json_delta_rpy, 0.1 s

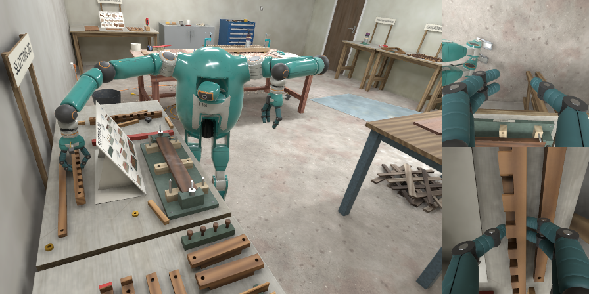R 504 -573 45, 1 -2 -100, 39 -92 3, 23, tips 0 -20 145, 12 20 146, -12 20 146. L 369 259 213, 0 0 -100, 94 34 0, 46, tips 0 32 146, 12 -31 146, -12 -31 147. Base. Camera 1461 -106 721, -85 11 -51, 9 99 8

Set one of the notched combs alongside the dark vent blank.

{"right": {"position": {"x": -0.1, "y": 0.0, "z": 20.2}, "grip": 0.06, "thumb": {"thumb_x": 0.0, "thumb_y": 1.2, "thumb_z": -0.6}, "index": {"index_x": 0.0, "index_y": -1.0, "index_z": 0.0}}}
